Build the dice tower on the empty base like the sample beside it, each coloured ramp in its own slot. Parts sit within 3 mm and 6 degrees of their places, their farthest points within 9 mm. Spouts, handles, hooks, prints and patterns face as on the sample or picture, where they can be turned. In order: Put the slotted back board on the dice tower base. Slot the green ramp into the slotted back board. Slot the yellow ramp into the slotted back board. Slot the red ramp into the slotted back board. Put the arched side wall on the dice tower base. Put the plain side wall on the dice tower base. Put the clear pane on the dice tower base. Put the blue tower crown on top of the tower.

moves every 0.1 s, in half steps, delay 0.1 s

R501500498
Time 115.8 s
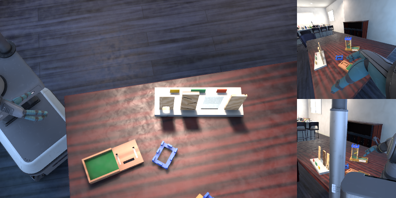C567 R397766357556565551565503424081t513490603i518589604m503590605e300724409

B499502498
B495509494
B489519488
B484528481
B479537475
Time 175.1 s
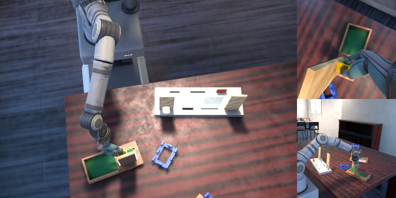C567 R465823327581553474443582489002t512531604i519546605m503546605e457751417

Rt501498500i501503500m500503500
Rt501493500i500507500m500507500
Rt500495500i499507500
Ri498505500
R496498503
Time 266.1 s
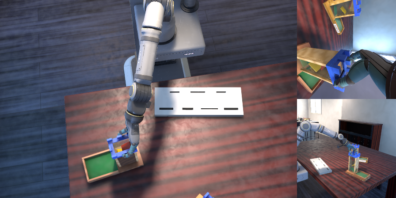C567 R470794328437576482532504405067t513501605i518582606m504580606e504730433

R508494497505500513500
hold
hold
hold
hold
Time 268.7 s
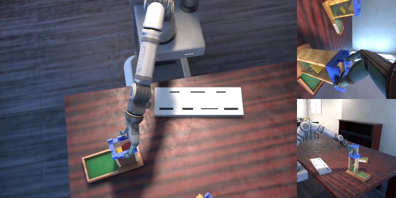C567 R470796329440578480531499405067t513501605i518582606m504580606e503730434

R500502500
R501506498
R501510498
R499510497502498501500
hold
R498504499t500509500i499498500m500494500
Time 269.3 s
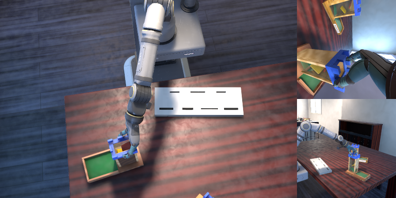C567 R470798328440578480531500405067t513501605i518582606m504580606e503731433

Rt500503500i500499500m500498500
Rt500499500i500501500m500501500
Rm500502500
R500500500t500499500i501502499m500503500
Rt500498500m500503500
Rt500497500m500503500
Ri500503499
hold
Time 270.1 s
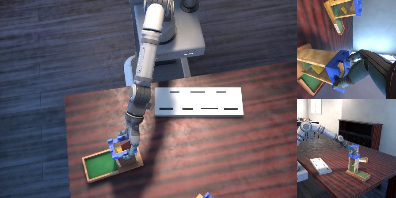C567 R470798328440578480532500405074t513496604i518581607m503584606e503731433

hold
Ri501504499
Ri501504499
Ri501504499
hold
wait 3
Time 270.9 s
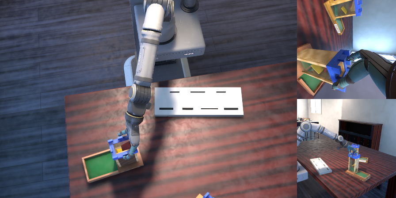C567 R470798328440578480532500405077t513495605i519586605m503584606e503731433

Ri500499500
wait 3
Rt500499500m500502500
Rt500497500i499502500
Ri499503500m500502500
hold
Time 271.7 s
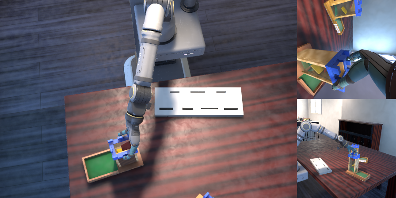C567 R470798328440578480532500405080t513493604i518586605m503586606e503731433

Rt500499500i500499500
hold
Ri500501500
hold
hold
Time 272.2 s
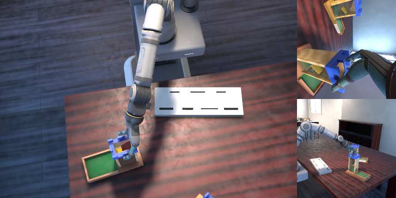C567 R470798328440578480532500405081t513492604i518584606m503586606e503731433

hold
R505480504
R511458510
R519432520
R525416527
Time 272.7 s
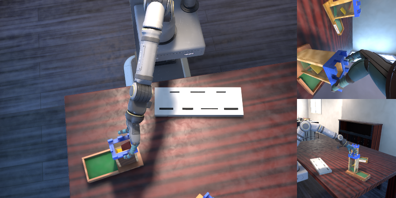C567 R471795329440578480532500405081t513492604i518586605m503586606e503730434

R528408535
R529406538
R523418535
R519434531
R511458519
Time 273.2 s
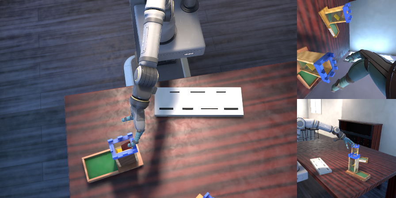C567 R476777336440578480532500405081t513492604i518586605m503586606e504724446

hold
R501492503
hold
hold
hold
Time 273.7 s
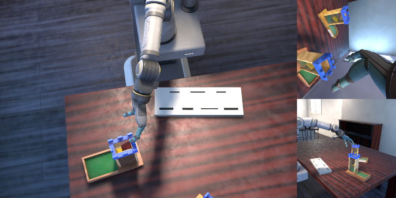C567 R477774338440578480532500405081t513492604i518586605m503586606e504723448

hold
hold
hold
hold
hold
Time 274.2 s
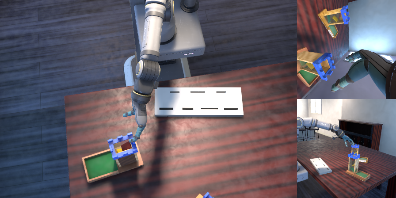C567 R477774338440578480532500405081t513492604i518586605m503586606e504723448

done
